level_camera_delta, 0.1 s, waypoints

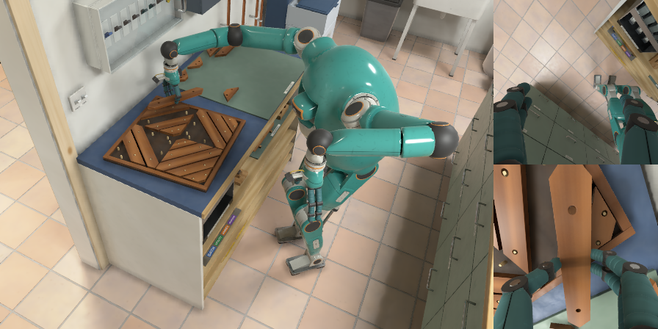R -251 1140 1503, 0 100 1, -57 -1 82, 38, tips 0 -28 145, 12 27 147, -12 27 147. L 241 985 829, 0 100 0, -26 0 97, 126, tips 0 75 145, 12 -74 147, -12 -74 147. Base. Camera 1209, 4 71 70, 100 -6 0

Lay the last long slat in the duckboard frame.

R481503446500512501486t500519494i500484496m500484496 L499500500500500500500 B500500500
